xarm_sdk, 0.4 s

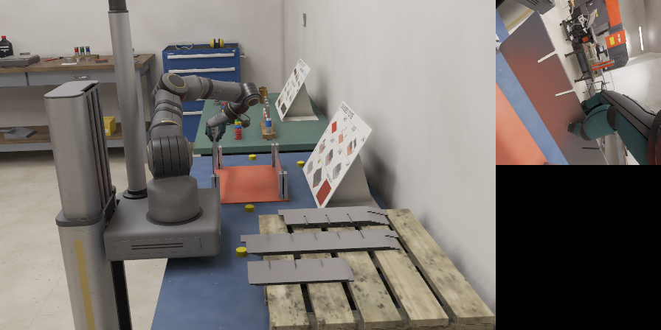R 160 496 954, -9 41 -91, -100 -2 9, 0, tips 12 33 104, 20 45 105, 5 44 105. Base. Camera 220 -1253 1444, 3 95 -32, 100 -4 -3
arm.set_servo_cartesian([160.3, 495.9, 954.1, 174.3, 24.4, -91.2])
arm.set_gripper_position(0)
arm.move_thumb(12.3, 33.5, 103.9)
arm.move_index(19.6, 44.6, 104.8)
arm.move_middle(5.0, 44.4, 104.9)
base.move(0.0, 0.0, 0.0)

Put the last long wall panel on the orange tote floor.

arm.set_servo_cartesian([160.8, 497.0, 944.5, 174.3, 24.4, -91.2])
arm.move_thumb(13.2, 45.2, 99.7)
arm.move_index(18.4, 39.2, 102.6)
arm.move_middle(4.6, 39.0, 101.8)
base.move(0.1, 0.0, 0.0)
